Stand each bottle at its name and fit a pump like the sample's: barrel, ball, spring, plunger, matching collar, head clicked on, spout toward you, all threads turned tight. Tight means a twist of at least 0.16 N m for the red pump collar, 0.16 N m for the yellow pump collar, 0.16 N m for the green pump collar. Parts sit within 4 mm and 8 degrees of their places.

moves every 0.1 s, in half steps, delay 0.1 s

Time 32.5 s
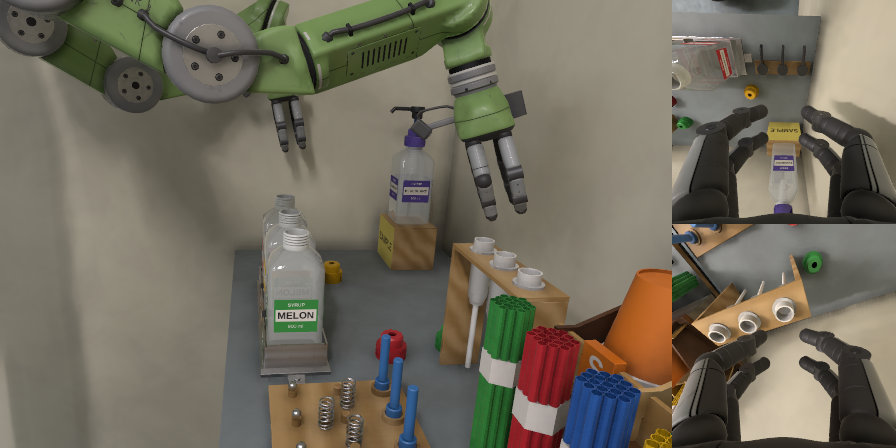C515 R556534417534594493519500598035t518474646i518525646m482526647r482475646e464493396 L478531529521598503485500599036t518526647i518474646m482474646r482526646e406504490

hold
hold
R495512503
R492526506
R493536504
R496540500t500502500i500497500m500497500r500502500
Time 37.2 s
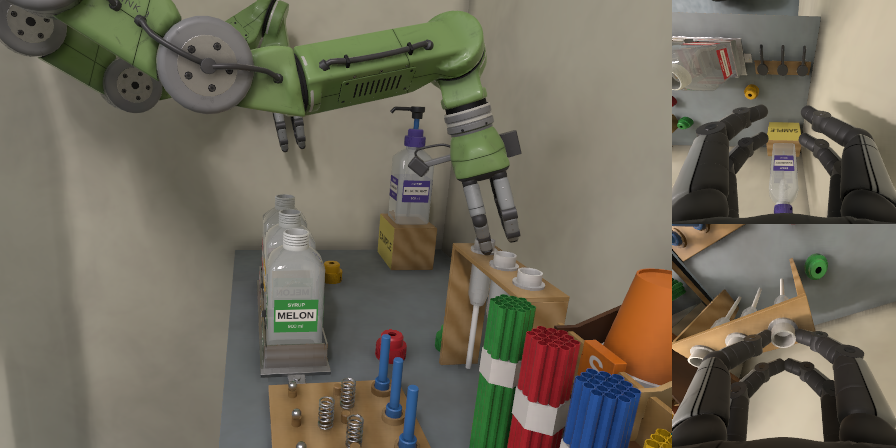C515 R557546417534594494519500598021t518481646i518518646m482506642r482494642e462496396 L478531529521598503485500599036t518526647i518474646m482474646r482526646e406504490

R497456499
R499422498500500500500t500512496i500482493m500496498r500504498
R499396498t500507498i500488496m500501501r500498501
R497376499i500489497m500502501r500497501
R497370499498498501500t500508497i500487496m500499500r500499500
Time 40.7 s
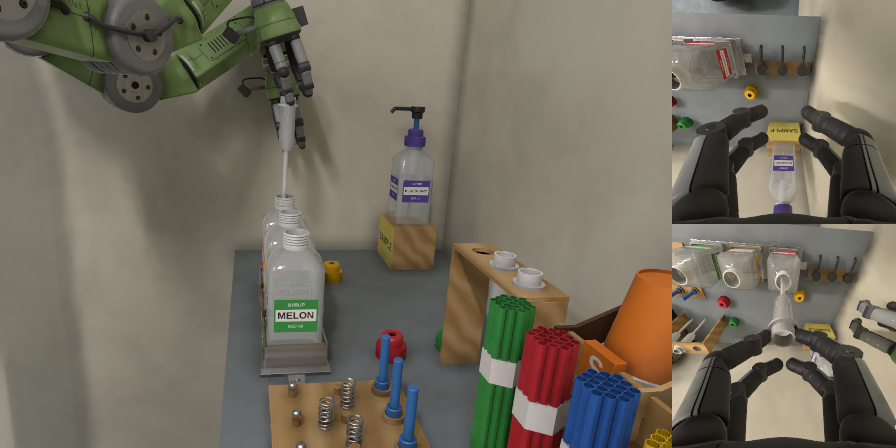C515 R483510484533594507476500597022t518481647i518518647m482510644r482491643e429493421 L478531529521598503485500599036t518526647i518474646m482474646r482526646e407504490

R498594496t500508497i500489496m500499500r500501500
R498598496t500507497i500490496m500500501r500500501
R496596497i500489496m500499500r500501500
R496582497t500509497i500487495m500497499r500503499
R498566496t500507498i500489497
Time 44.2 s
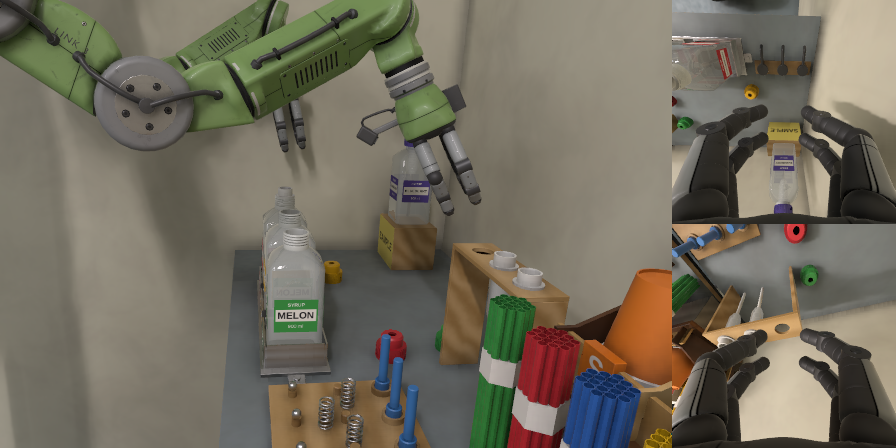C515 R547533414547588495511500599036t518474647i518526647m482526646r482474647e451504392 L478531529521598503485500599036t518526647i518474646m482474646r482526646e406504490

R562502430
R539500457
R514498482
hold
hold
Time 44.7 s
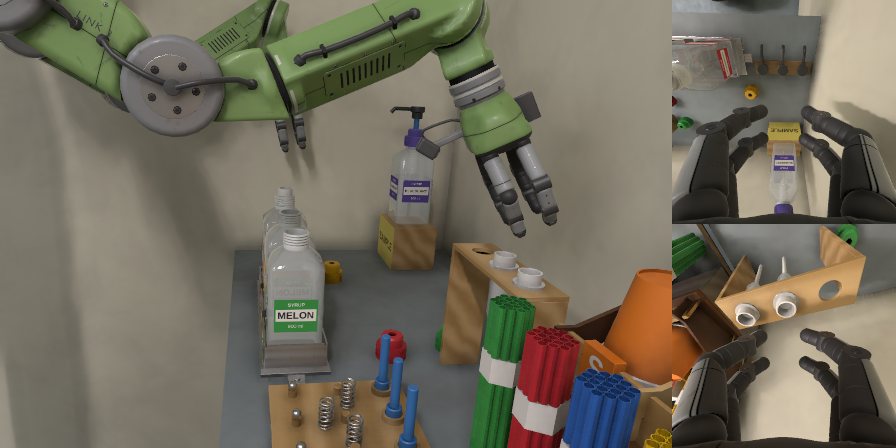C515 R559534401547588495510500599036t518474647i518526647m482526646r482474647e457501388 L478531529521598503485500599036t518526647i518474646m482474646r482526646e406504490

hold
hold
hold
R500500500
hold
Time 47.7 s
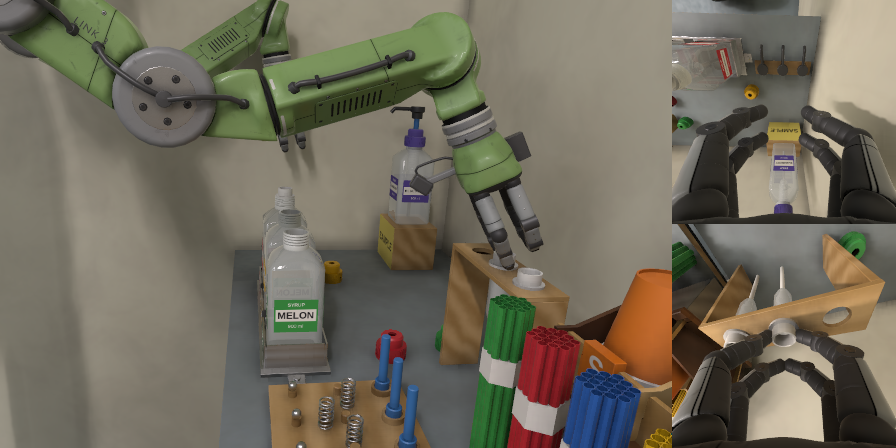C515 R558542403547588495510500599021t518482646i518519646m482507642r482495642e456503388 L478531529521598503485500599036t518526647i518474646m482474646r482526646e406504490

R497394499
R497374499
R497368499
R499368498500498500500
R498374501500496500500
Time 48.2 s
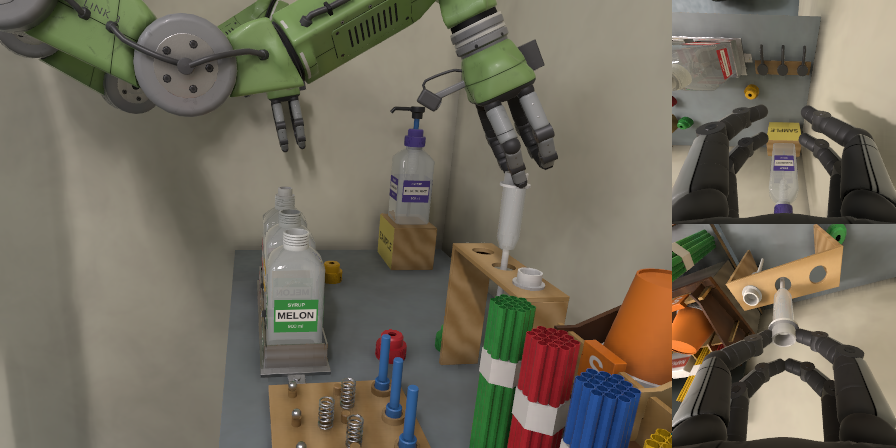C515 R558513403547588495510500599021t518482646i518519646m482507642r482495642e463492390 L478531529521598503485500599036t518526647i518474646m482474646r482526646e406504490

R495396503500494500500
R486426509501494502500
R466452526501492502500
R441466544500490500500
R416482561498486501500
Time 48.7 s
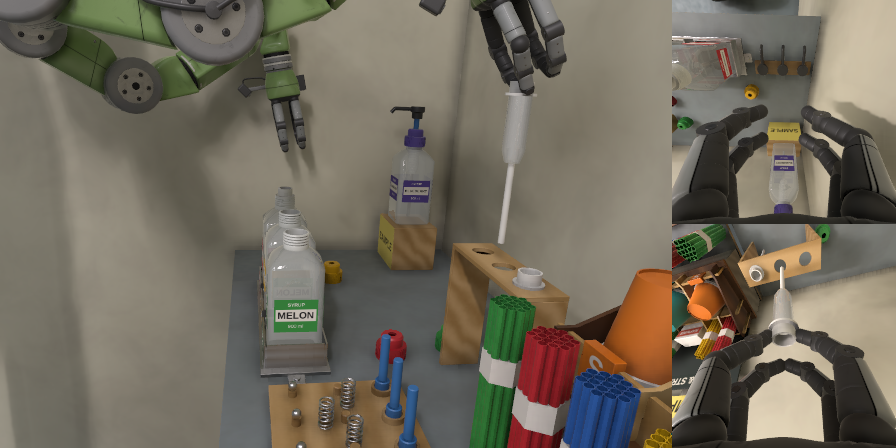C515 R553492407547588499504500600021t518482646i518519646m482507642r482495642e464484393 L478531529521598503485500599036t518526647i518474646m482474646r482526646e406504490

R398492574498484501500
R390500580500482500500
R390506580501482502500
R391510578501480502500e429514519
R393512577499480503500
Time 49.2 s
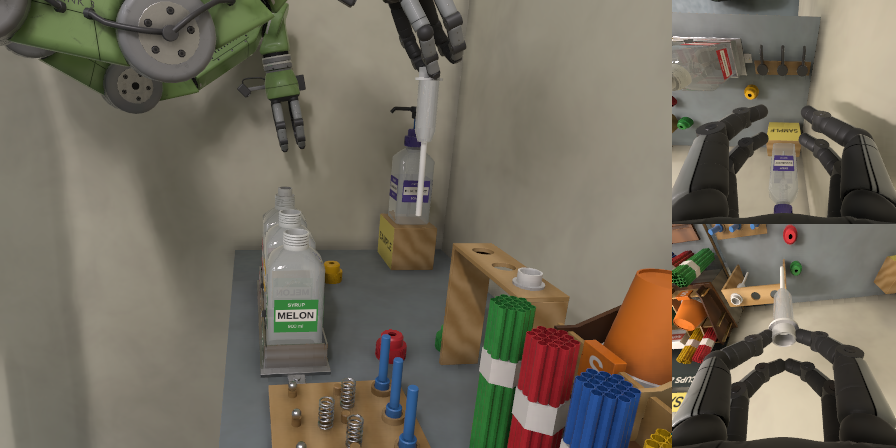C515 R527491427547588505489500599021t518482646i518519646m482507642r482495642e446490399 L478531529521598503485500599036t518526647i518474646m482474646r482526646e406504490

R390514576499480503500
R390516576501482502500
R390514576501484502500
R394514574501484502500
R410512562501488502500
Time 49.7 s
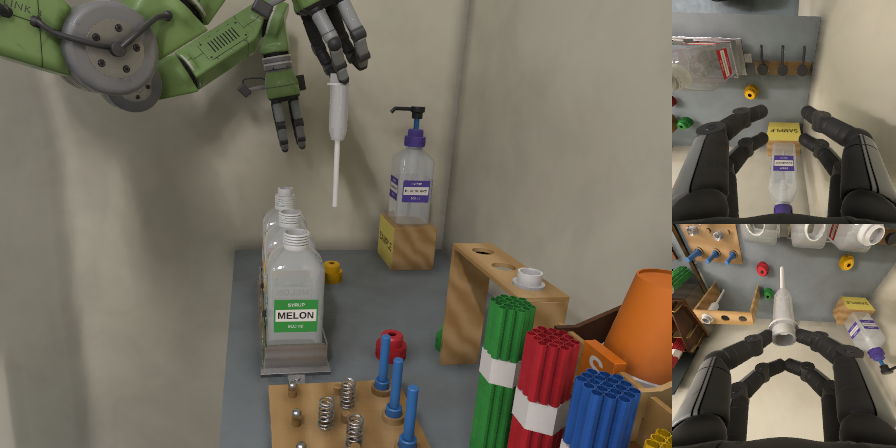C515 R498494448545588513472500596021t518482646i518519646m482507642r482495642e429494402 L478531529521598503485500599036t518526647i518474646m482474646r482526646e406504490

R433508546500492500500
R462506523
Re484476486
Re490474485
Re490472485
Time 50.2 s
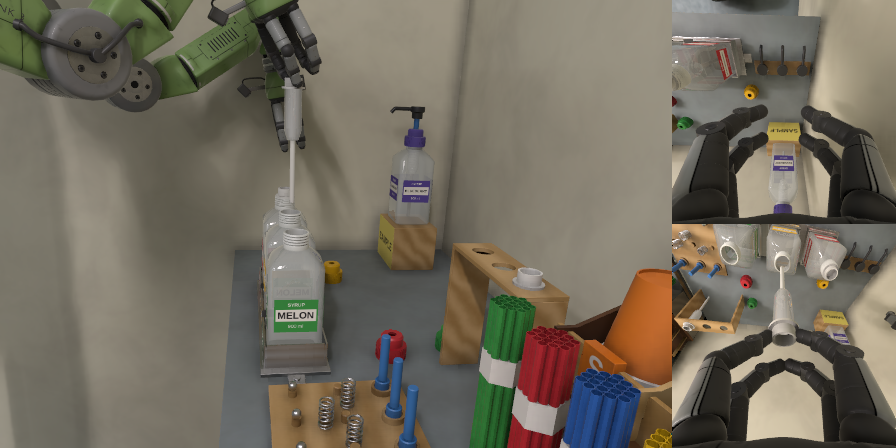C515 R486496456545588515468500595021t518482646i518519646m482507642r482495642e425495403 L478531529521598503485500599036t518526647i518474646m482474646r482526646e406504490

Re489472483
Re490474485
Re490474485
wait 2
R498524496501500502500
R498552496e489530483
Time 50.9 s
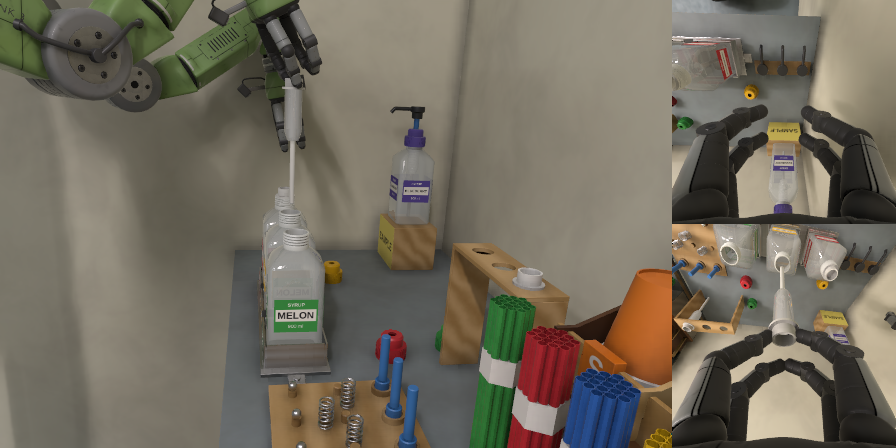C515 R487496456545588515467500595021t518482646i518519646m482507642r482495642e425496403 L478531529521598503485500599036t518526647i518474646m482474646r482526646e406504490

R498576496501500502500
R498590496
R498598496
R496598497
R496598497
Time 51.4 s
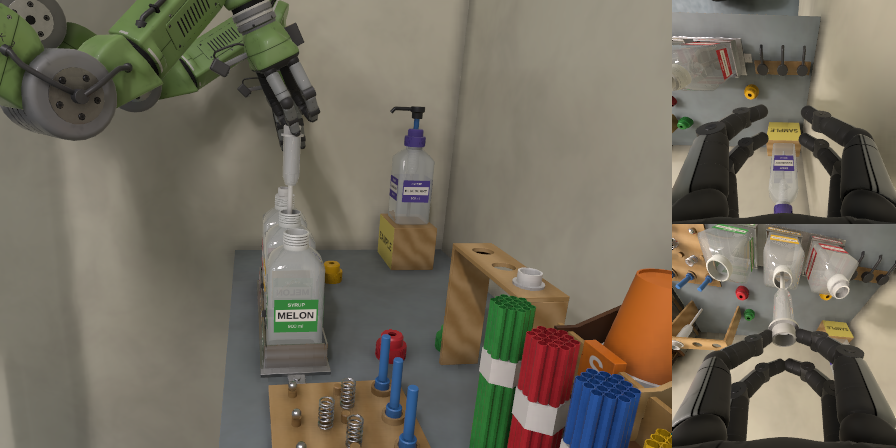C515 R487519456543589515468499595021t518482646i518519646m482507642r482495642e420510396 L478531529521598503485500599036t518526647i518474646m482474646r482526646e406504490

R496596497
R498584496
R498566496t500510496i500484494m500495498r500505498
R499548498t500503499i500494498m500498499r500502499
R497532499t500499500i500501500m500501500r500499500
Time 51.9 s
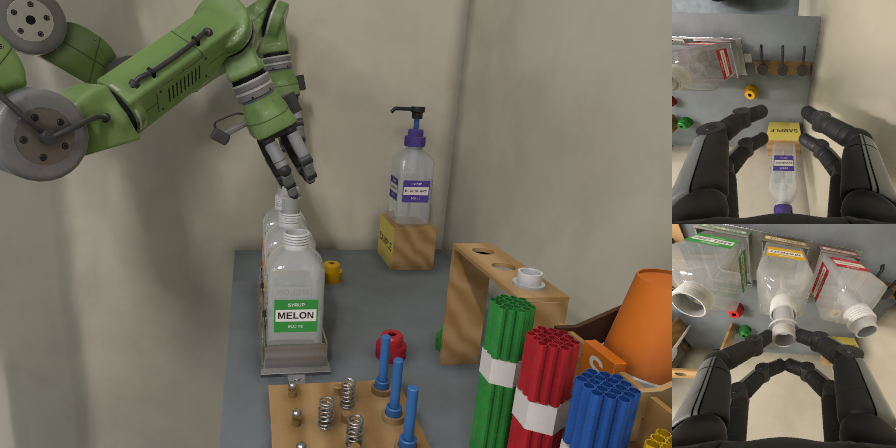C515 R486541456543589515468499595021t518482646i518519646m482507642r482495642e415517390 L478531529521598503485500599036t518526647i518474646m482474646r482526646e406504490

R497516499t500499500m500501500r500499500
Rt500499500i500502500m500502500r500498500
Rt500498500i500502500m500502500r500498500
R498498496t500494500i500506500m500508501r500492501
Rt500493500i500507500m500514503r500485503
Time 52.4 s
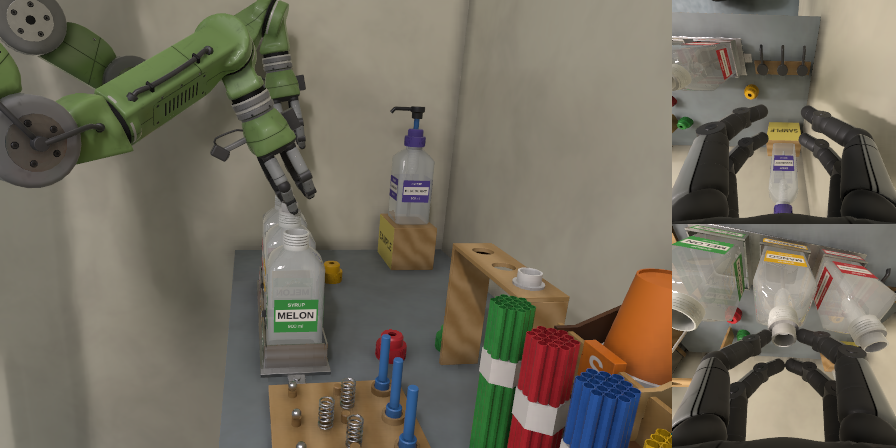C515 R486545456543589516468499595027t518479647i518522647m482510642r482492642e414517390 L478531529521598503485500599036t518526647i518474646m482474646r482526646e406504490

Rt500495500i500504500m500514503r500485503
R499498498m500511503r500488503
Rr500493502
R501498497
Rm500502500
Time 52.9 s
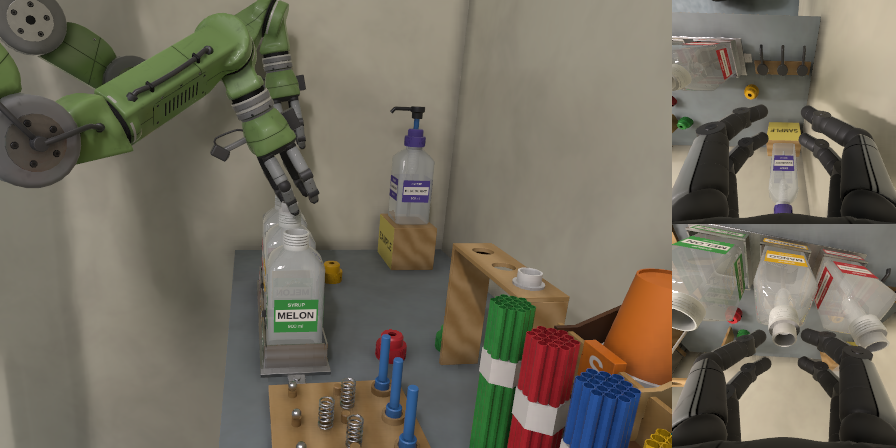C515 R486545456543589516468499595038t518473647i518527647m482525646r482475646e414517390 L478531529521598503485500599036t518526647i518474646m482474646r482526646e406504490

R499498498r500499500
Rm500501500r500499500
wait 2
R499488498
R499470498
R502458495
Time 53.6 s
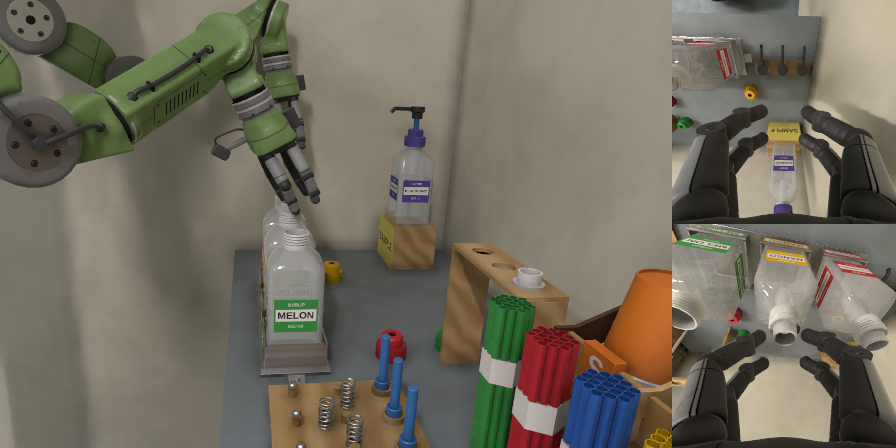C515 R487543456543589516467499595038t518473647i518527647m482527646r482473646e415516390 L478531529521598503485500599036t518526647i518474646m482474646r482526646e406504490

R509456487500502500500
R527462469500504500500t500502499i500496499m500497499r500503499
R552468446500506500500t500507499i500490498m500490498r500510498
R572474429500508500500t500503499i500496499m500496499r500504499
R583482419500510500500t500499501i500503501m500502501r500498501
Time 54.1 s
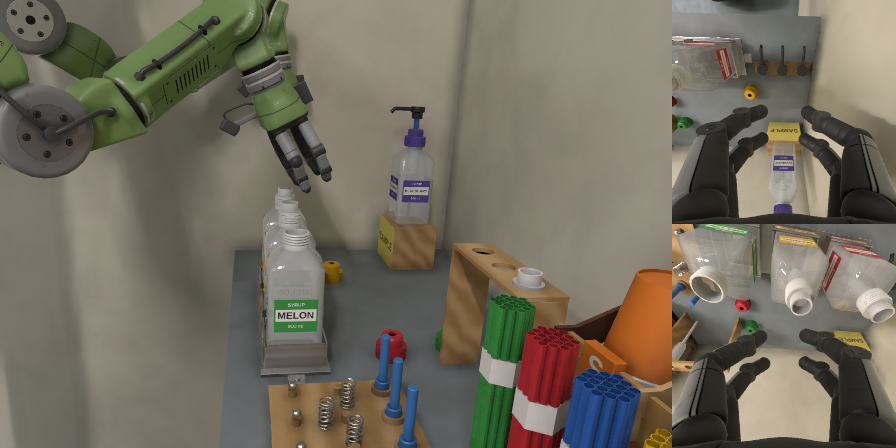C515 R495533448544589514470499596029t518477646i518521645m482522645r482479645e420514391 L478531529521598503485500599036t518526647i518474646m482474646r482526646e406504490

R588488415499510498500
R589494414499510498500i500504501m500504501r500496501
R588496415499512498500t500499500
R588500415499512498500
R589502414499510498500
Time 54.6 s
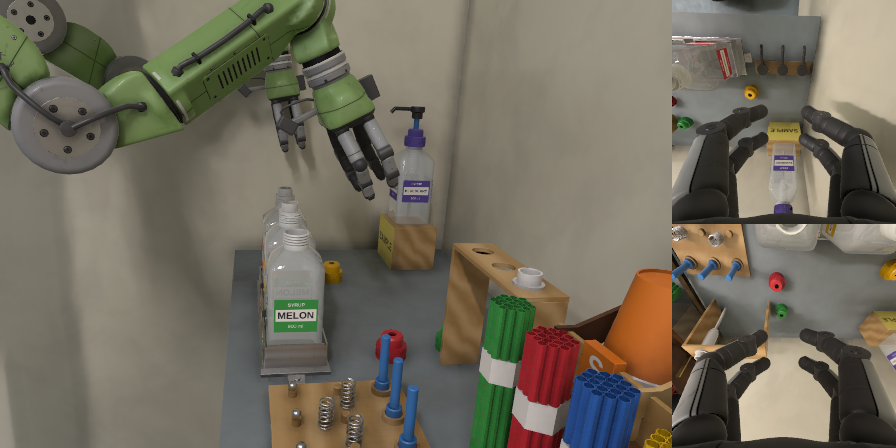C515 R519531426545589510480499598035t518474647i518526647m482526646r482475646e431512389 L478531529521598503485500599036t518526647i518474646m482474646r482526646e406504490

R590502416499508498500
R589502417
R589504417499502498500
R589504417
R588506420
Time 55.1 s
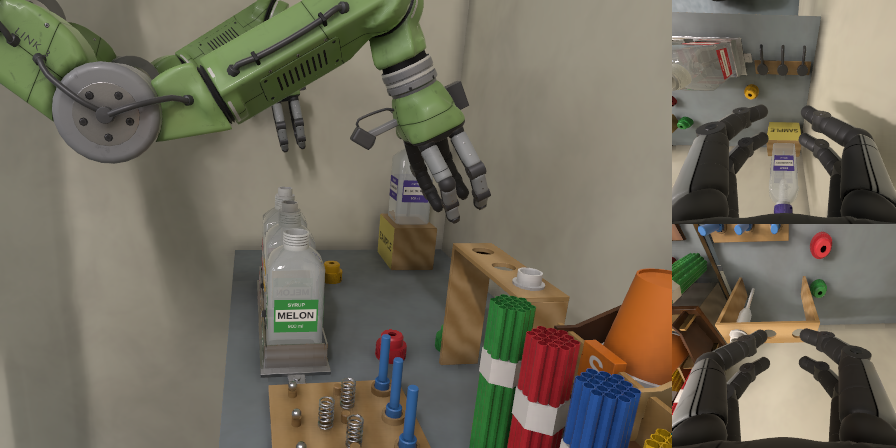C515 R544532403545589508484499599036t518474647i518526647m482526646r482474646e447506384 L478531529521598503485500599036t518526647i518474646m482474646r482526646e406504490

R579504428
R563502443
R540500463
R515500486
hold
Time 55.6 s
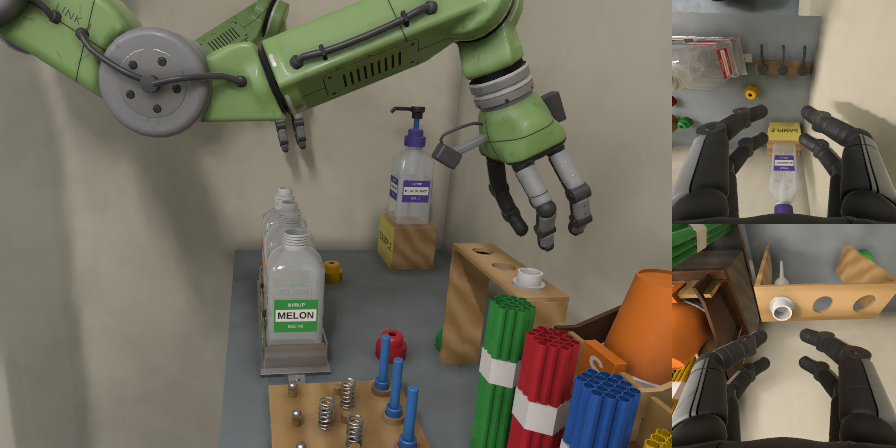C515 R561534388546589508484499599036t518474647i518526647m482526646r482474646e458500379 L478531529521598503485500599036t518526647i518474646m482474646r482526646e406504490

hold
hold
hold
hold
R498500501
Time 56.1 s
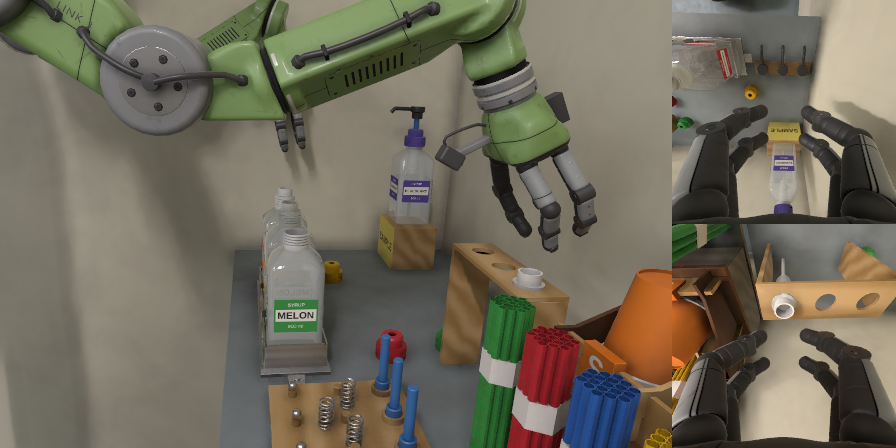C515 R561534388546588508484500599036t518474647i518526647m482526646r482474646e458500379 L478531529521598503485500599036t518526647i518474646m482474646r482526646e406504490

hold
R496498502
hold
hold
R498512501
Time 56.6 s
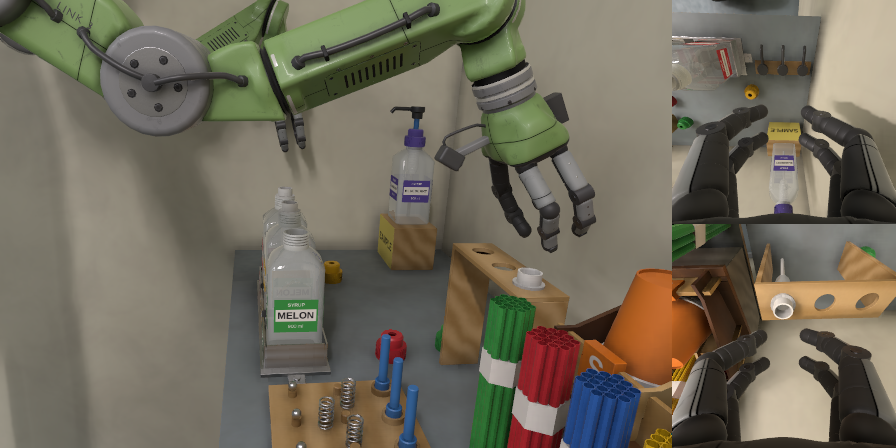C515 R561534389546588508484500599036t518474647i518526647m482526646r482474646e457500379 L478531529521598503485500599036t518526647i518474646m482474646r482526646e406504490

R498526501
R497536499
R497540499t500503500i500497500m500498500r500502500
R497538499t500508500i500492500m500492500r500508500
R497532499t500501500i500498500m500498500r500502500
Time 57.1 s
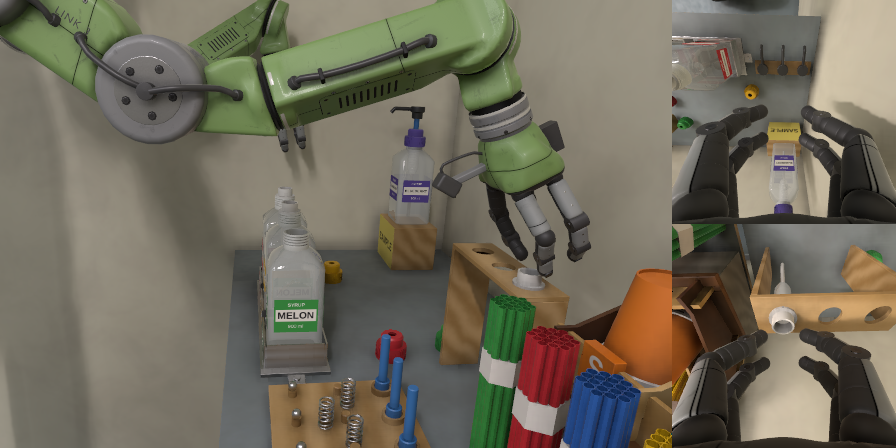C515 R561543389546589507484500599030t518477647i518523647m482524646r482477646e456503379 L478531529521598503485500599036t518526647i518474646m482474646r482526646e406504490

R496518500t500506499i500491498m500491498r500509498
R497506499t500504500i500496500m500497500r500503500
Ri500496500m500496500r500504500
Rt500499500i500501500m500497501r500503501
Rt500504499i500493498m500496499r500504499
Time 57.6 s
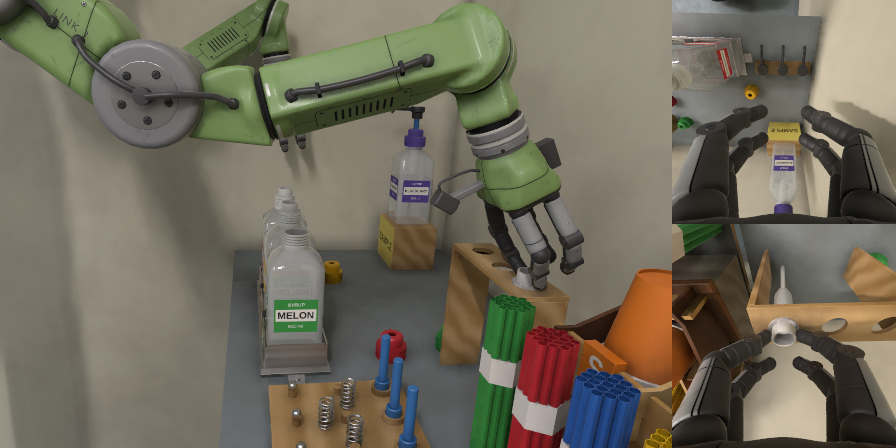C515 R561546389546588508484500599025t518480647i518521647m482517646r482483646e455503379 L478531529521598503485500599036t518526647i518474646m482474646r482526646e406504490

Rt500510497i500485495m500489496r500511496
Rt500515494i500479492m500483492r500516492
Rm500486494
R497494499t500516494i500478491m500491496r500509496
R497478499t500513496i500481493m500495499r500505499
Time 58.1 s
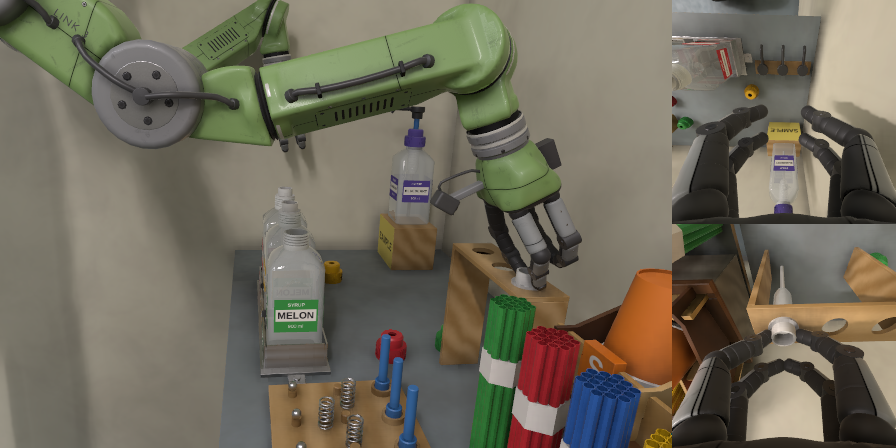C515 R561545389546588508484500599021t518482646i518519646m482506642r482494642e455503379 L478531529521598503485500599036t518526647i518474646m482474646r482526646e406504490

R498458501t500508497i500487496m500501501r500499501
R498426501t500507498i500489497m500503502r500497502
R497400499500498500500m500502501r500498501
R497382499500496500500t500508497i500488496r500500501
R498376501500496500500t500510497i500485495m500498499r500503499
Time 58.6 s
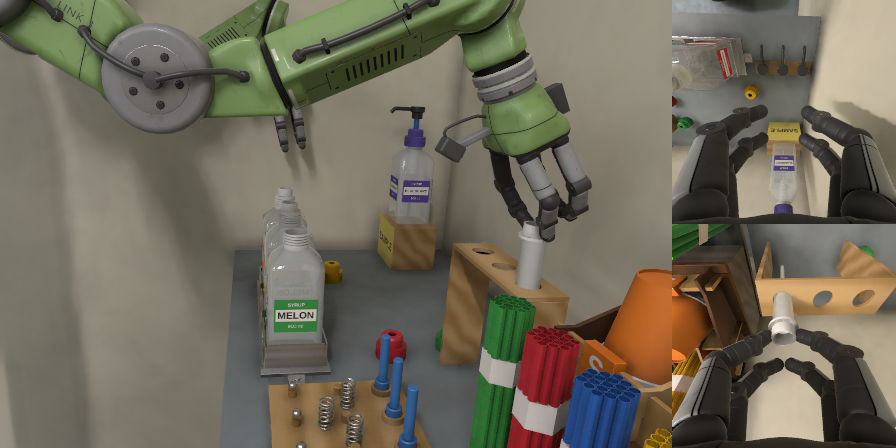C515 R560525389546588508483500599022t518481647i518519647m482508644r482492644e459498379 L478531529521598503485500599036t518526647i518474646m482474646r482526646e406504490

R500374500500496500500t500511496i500484494m500496498r500505498
R497376499498494501500t500513495i500482493m500494497r500506497
R497392499t500514494i500480492m500493496r500507496
R493416504501496502500t500515494i500478491m500491496r500508496
R476444514t500513496i500481493m500495498r500505498
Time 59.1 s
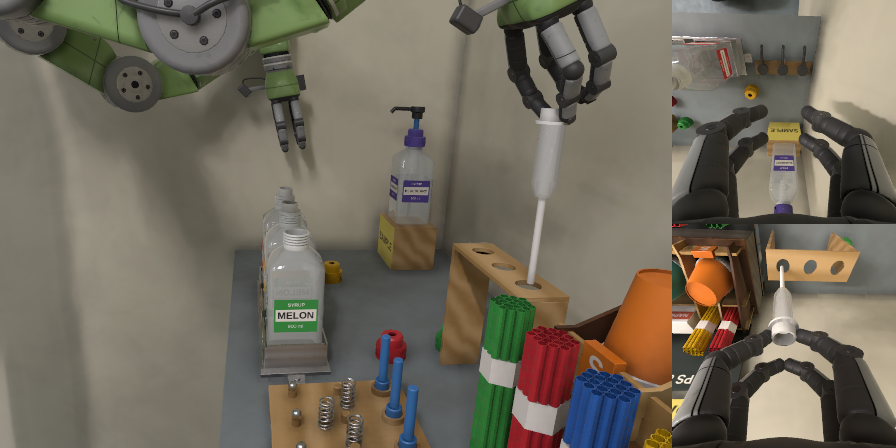C515 R560496389546588510479500598021t518482646i518519647m482506642r482494642e467484380 L478531529521598503485500599036t518526647i518474646m482474646r482526646e406504490

R456464524500498500500t500508498i500487496m500501501r500499501
R428482540500496500500i500488496r500498501
R404490554500494500500t500510496i500486495m500499499r500501499
R391498560500494500500t500511495i500484494m500496498r500504498
R388504561498494501500t500513495i500482493m500495497r500506497
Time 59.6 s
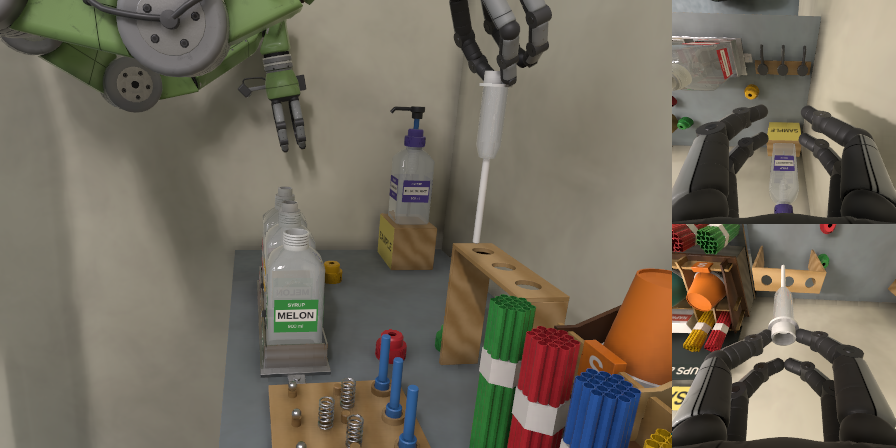C515 R541491400546588512475500597021t518482647i518519647m482507643r482493643e456489384 L478531529521598503485500599036t518526647i518474646m482474646r482526646e406504490

R388510561499494503500t500514495i500480492m500493497r500507497e418518520 Le503502501
R389512561501494502500t500515494i500478491m500492496r500508496
R388512559501494502500
R388514559499494503500
R387512560499494503500 L499498498
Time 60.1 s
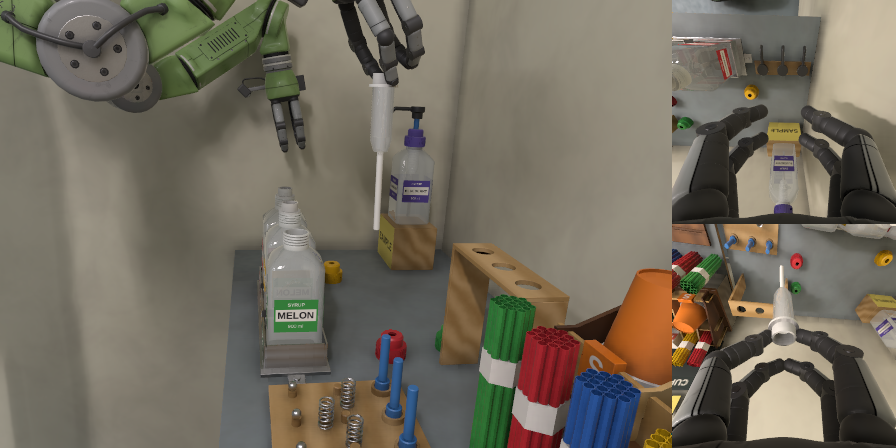C515 R512494416546588513470501596021t518482647i518519647m482506642r482494642e434495388 L478531529521598503485500599036t518526647i518474646m482474646r482526646e406504490

R390512558
R408510549501496502500
R433508535
R464506518
R487502504t500512495i500481493m500495498r500505498
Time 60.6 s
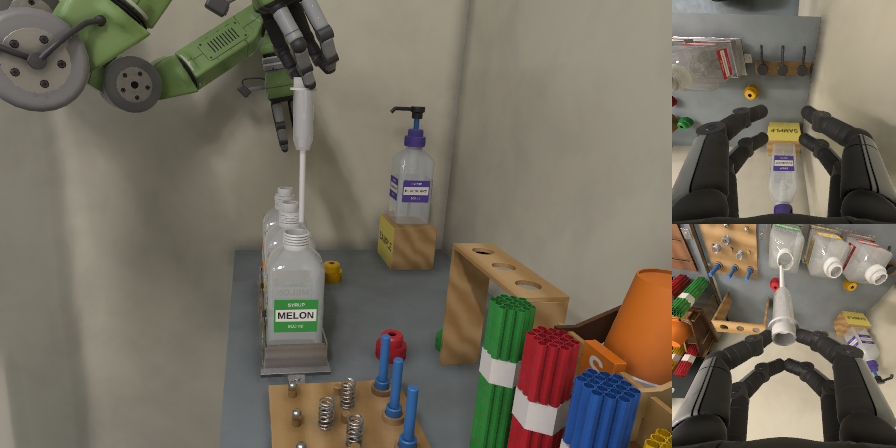C515 R491496428545588515468501595021t518482647i518519647m482506642r482494642e420497388 L478531529521598503485500599036t518526647i518474646m482474646r482526646e407504490

Rt500508498i500487496m500501501r500499501
Rt500507498i500489497m500503502r500497502
Rm500502501r500498501
hold
R496500497
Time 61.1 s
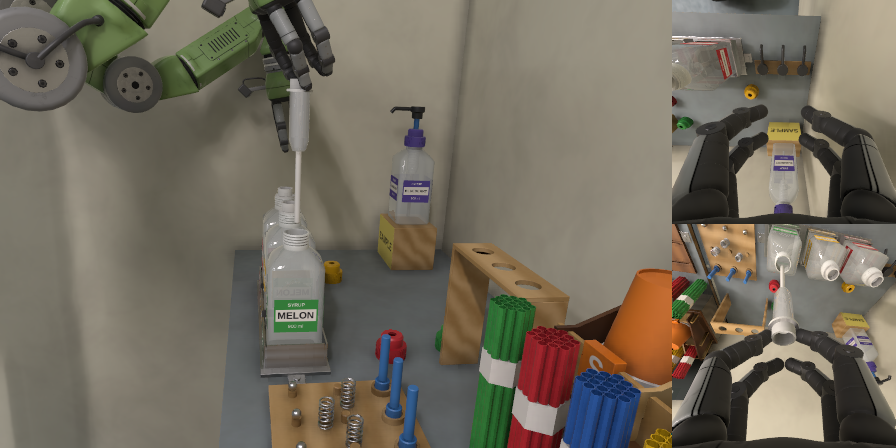C515 R491496428545588515468500595022t518481647i518519647m482508644r482492644e420497388 L478531529521598503485500599036t518526647i518474646m482474646r482526646e407504490

R496500497
hold
hold
R498524496
R498552496e487534491
R499576498501500502500e476544483
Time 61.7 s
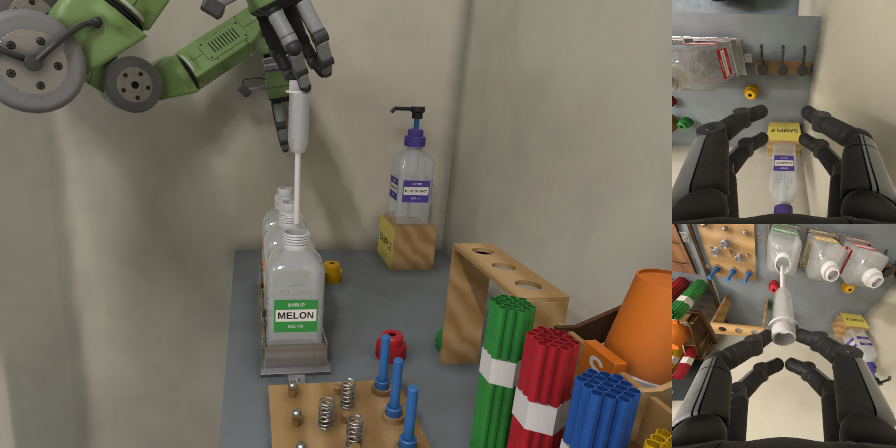C515 R491500427545588515468500595022t518481647i518519647m482508644r482492644e419501387 L478531529521598503485500599036t518526647i518474646m482474646r482526646e407504490

R497590499
R497596499
R497598499
R497600499
R497596499t500509497i499487495m500498499r500502499
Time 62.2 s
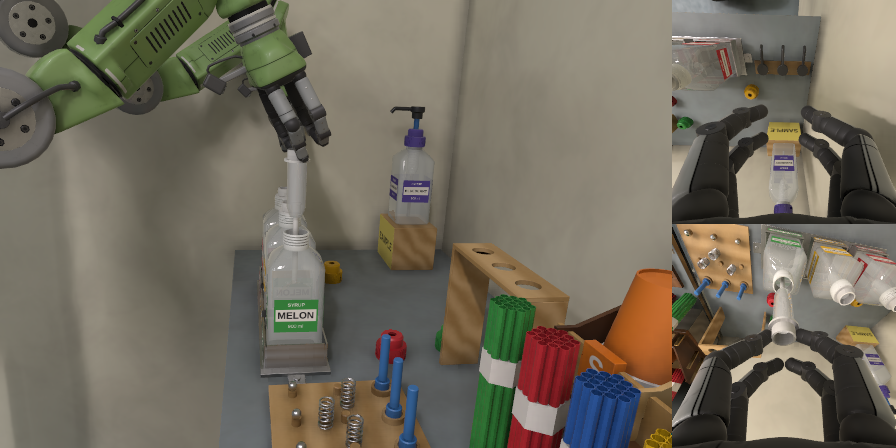C515 R491525428544589515468500595022t518481647i518519647m482508644r482492644e411514381 L478531529521598503485500599036t518526647i518474646m482474646r482526646e407505490

R497582499t500511496i499484494m500496498r500504498
R498566496t500509497i499487496
R498548496t500503499i500496499m500499500r500501500
R497532499t500499500i500501500m500502501r500498501
R497516499t500498500i500502500m500503501r500497501
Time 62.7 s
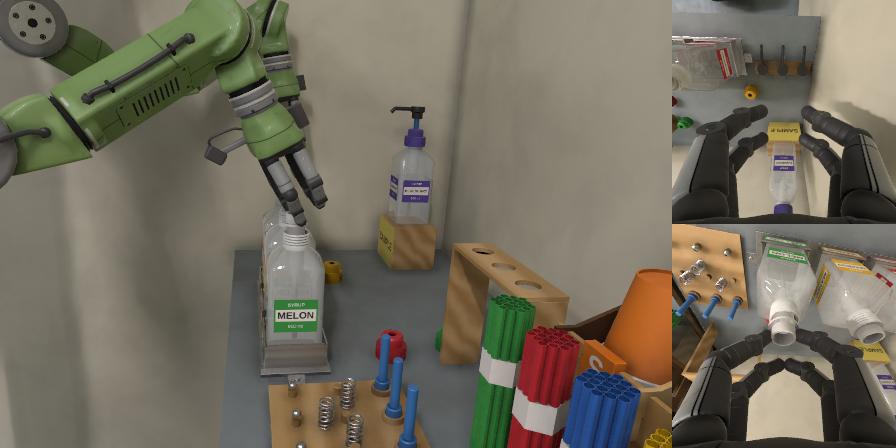C515 R491543428544589515468500595023t518481647i518520647m482507643r482493643e405519377 L478531529521598503485500599036t518526647i518474646m482474646r482526646e407505490

Rt500498500i500502500m500504501r500496501
Rt500498500i500502500m500504500r500496500
Rt500495500i500505500m500509501r500491501
Rt500494500i500507500m500513502r500486502
Ri500504499m500513502r500487502
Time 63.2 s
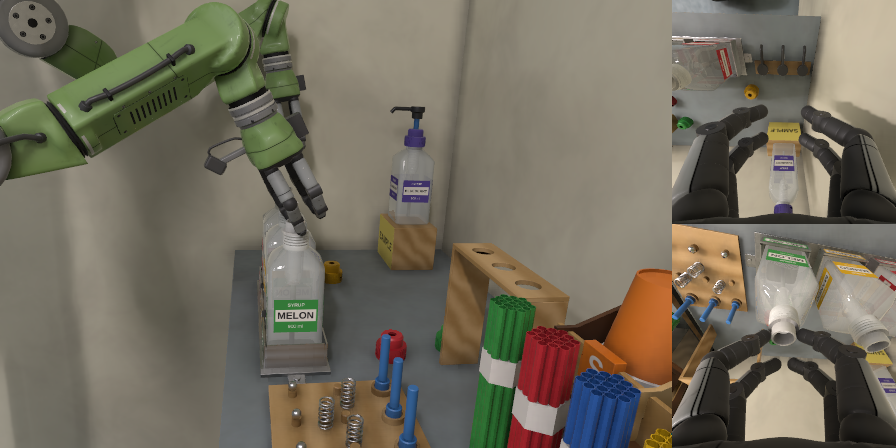C515 R491544428544589515468500595032t518476647i518524647m482515644r482486644e405519377 L478531529521598503485500599036t518526647i518474646m482474646r482526646e407505490

R499500498r500491502
Rt500500499m500505501r500495501
hold
R500498500
Rm500501500r500499500
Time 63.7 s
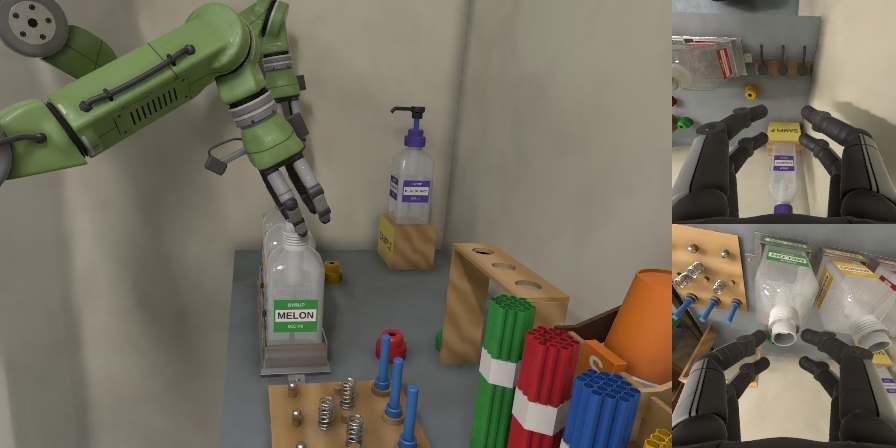C515 R491545428544589515468500595038t518473646i518527646m482526646r482474647e405519377 L478531529521598503485500599036t518526647i518474646m482474646r482526646e407505490

Rm500501500
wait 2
R498486496
R498468496
R504456498500496500500t500504500i500496500m500495500r500505500
R512452497497490504500
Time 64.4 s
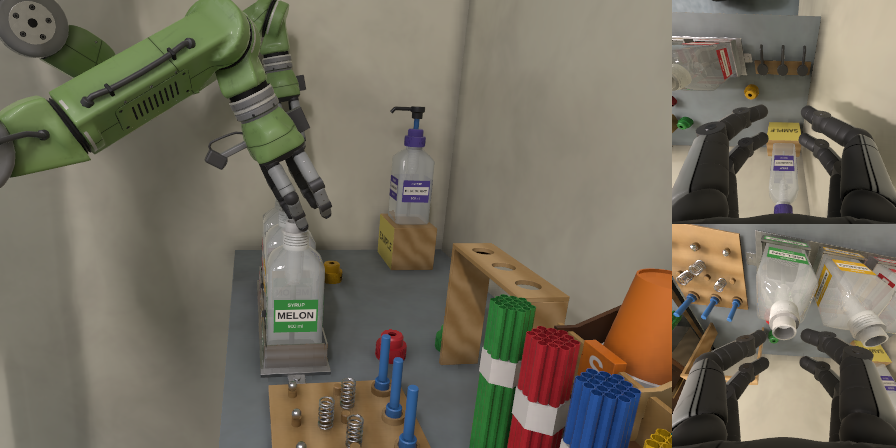C515 R491540427544589515467500595037t518473646i518527646m482527646r482473647e407518378 L478531529521598503485500599036t518526647i518474646m482474646r482526646e407505490

R528460484495482509500t500504500r500505500
R547472468495474513500t500504500i500496500m500495500r500505500
R553492450492466515500t500504500i500496500r500504500
R550512433488460517500
R537530424486456518500m500497499r500503499
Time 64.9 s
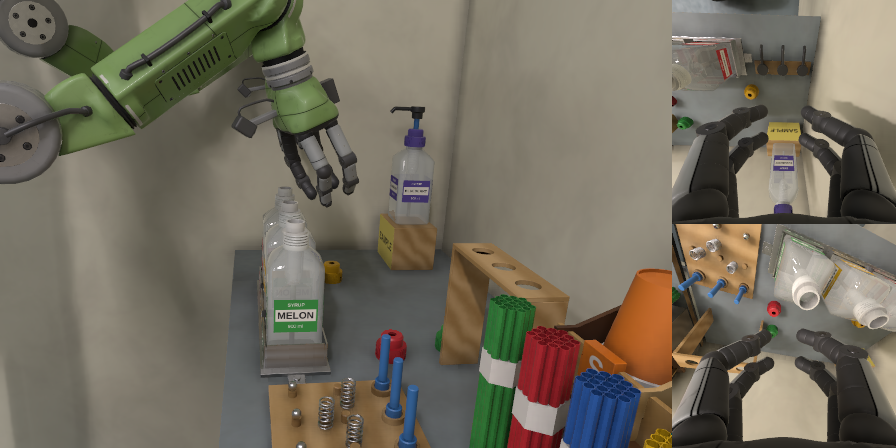C515 R501534420530593519447500585024t518480646i518521646m482519646r482481647e421512382 L478531529521598503485500599036t518526647i518474646m482474646r482526646e407505490

R519546429486454518500t500506498i500492498m500491497r500510497
R499562438483454515500t500501500i500499500m500498500r500502500
R484576450482456513500t500505499i500492498m500493498r500507498
R474586461483460511500t500498502i500502502m500504502r500495502
R470594475484466508500t500498501i500502501
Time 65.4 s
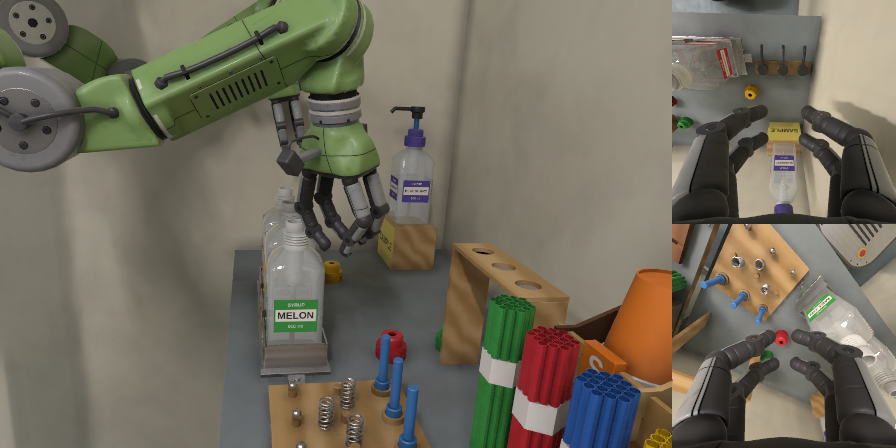C515 R503550403508599514417499556014t518485645i518515645m482513645r482487645e424511380 L478531529521598503485500599036t518526647i518474646m482474646r482526646e407505490

R463602484489476505500
R461610492495488503500
R462602499r500499500
R468580502m500501500
R479550502
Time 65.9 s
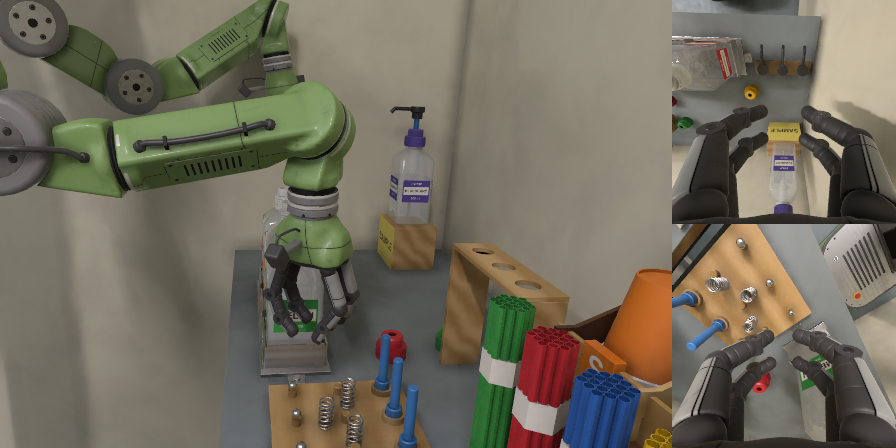C515 R493577401503600508410499543020t518482647i518518646m482518647r482482647e416518379 L478531529521598503485500599036t518526647i518474646m482474646r482526646e407505490

R489522501
hold
hold
hold
R500516500
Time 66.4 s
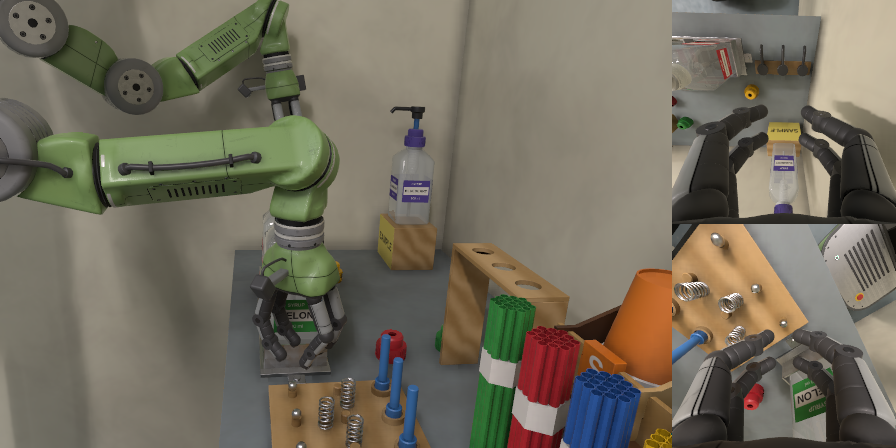C515 R492582401503600508410499544020t518482647i518518646m482518647r482482647e414518379 L478531529521598503485500599036t518526647i518474646m482474646r482526646e407505490

R498536501t500503500i500498500m500497500r500503500
R498546501499500498500t500505500i500496500m500495500r500505500
R500542500t500505500i500496500m500495500r500505500
R499526498t500505500i500496500m500495500r500505500
Rt500505500i500496500m500495500r500506500
